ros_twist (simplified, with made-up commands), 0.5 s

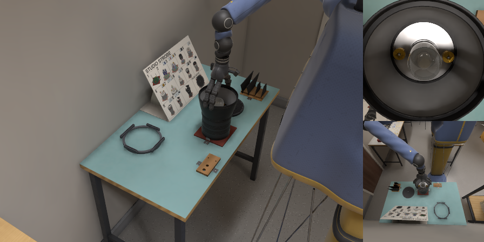R 575 -341 989, 1 2 -100, 0 100 2, 152, tips 0 -101 171, 15 99 173, -15 99 173. Base. Camera -36 996 2070, 40 -65 -65, -85 -52 0

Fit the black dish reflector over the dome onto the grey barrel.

twist: {linear: {x: -0.001, y: 0.000, z: -0.021}, angular: {x: 0.00, y: 0.00, z: 0.00}}
gripper: {position: 0.152}
thumb: {thumb_x: 0.000, thumb_y: 0.000, thumb_z: 0.000}
index: {index_x: 0.000, index_y: 0.003, index_z: -0.001}
middle: {middle_x: 0.000, middle_y: 0.000, middle_z: 0.000}
cmd_vel: {linear: {x: 0.000, y: 0.000}, angular: {z: 0.000}}
